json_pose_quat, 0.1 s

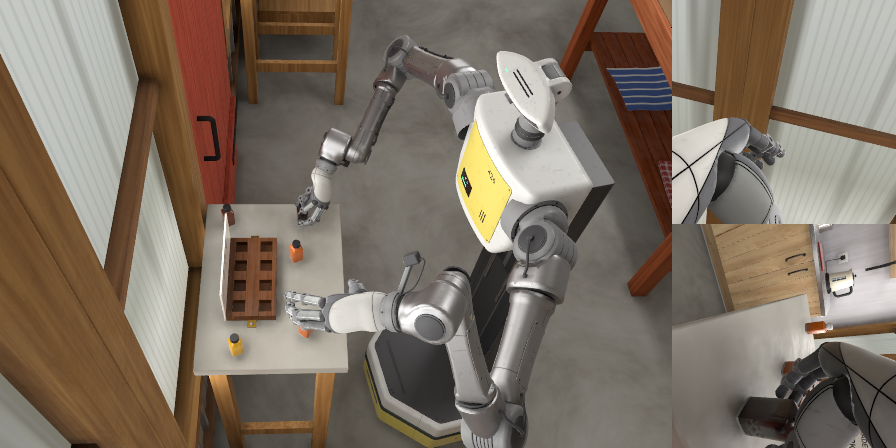R 489 -282 47, 65 -1 -76, 2 100 0, 49, tips 13 18 134, 25 83 135, 6 83 135, -11 43 71. L 585 280 610, 20 -73 -66, -98 -18 -9, 104, tips 9 10 133, 25 -112 135, 7 -113 135, -11 -113 131. Camera 755 815 1640, -18 -54 -82, -97 25 5
{"right": {"position": [0.489, -0.282, 0.047], "rotation": [0.349, 0.007, 0.937, -0.003], "gripper": 0.049, "thumb": [0.013, 0.018, 0.134], "index": [0.025, 0.083, 0.135], "middle": [0.006, 0.083, 0.135], "ring": [-0.011, 0.043, 0.071]}, "left": {"position": [0.585, 0.280, 0.610], "rotation": [0.231, 0.687, -0.596, 0.344], "gripper": 0.104, "thumb": [0.009, 0.010, 0.133], "index": [0.025, -0.112, 0.135], "middle": [0.007, -0.113, 0.135], "ring": [-0.011, -0.113, 0.131]}}

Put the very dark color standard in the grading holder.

{"right": {"rotation": [0.348, 0.007, 0.938, -0.003], "gripper": 0.041, "thumb": [0.014, 0.023, 0.134], "index": [0.025, 0.078, 0.135], "middle": [0.006, 0.078, 0.135], "ring": [-0.010, 0.043, 0.072]}, "left": {"position": [0.586, 0.280, 0.610]}}
